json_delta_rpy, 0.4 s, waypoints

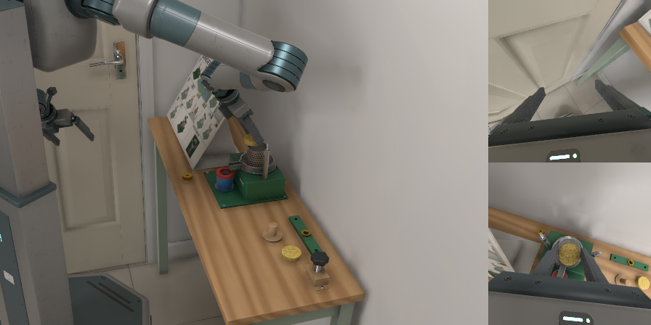R 473 -401 190, 47 -23 -85, -44 -90 0, 55. L 317 284 -12, 58 6 -81, 47 -84 27, 128. Base. Camera -864 -1281 1059, 71 48 -52, 59 -81 5

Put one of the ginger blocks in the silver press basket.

{"right": {"position": {"x": 3.8, "y": -1.1, "z": -2.3}, "rotation": {"roll": 0.2, "pitch": -0.1, "yaw": 0.1}, "grip": 0.42}, "left": {"position": {"x": -0.7, "y": 0.4, "z": -0.1}, "rotation": {"roll": 0.5, "pitch": -0.3, "yaw": 0.1}}, "base": {"forward": 0.4, "left": 0.4, "turn_left": 0.0}}
